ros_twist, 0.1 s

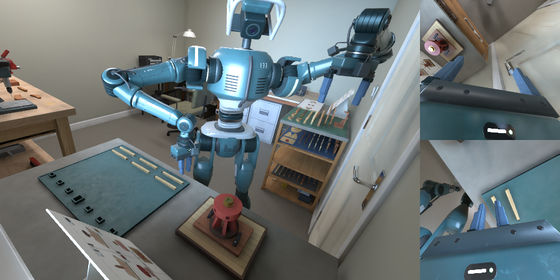R 285 -241 86, 0 1 -100, 57 -82 -1, 21. L 398 219 448, 0 0 -100, 0 100 0, 110. Base. Camera 944 -261 575, -88 15 -46, 11 99 10

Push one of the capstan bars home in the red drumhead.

right_twist: {linear: {x: -0.073, y: -0.105, z: -0.104}, angular: {x: 0.00, y: 0.01, z: 0.62}}
right_gripper: {position: 0.021}
left_twist: {linear: {x: 0.000, y: 0.000, z: 0.000}, angular: {x: 0.00, y: 0.00, z: 0.00}}
left_gripper: {position: 0.110}
cmd_vel: {linear: {x: 0.000, y: 0.000}, angular: {z: 0.00}}
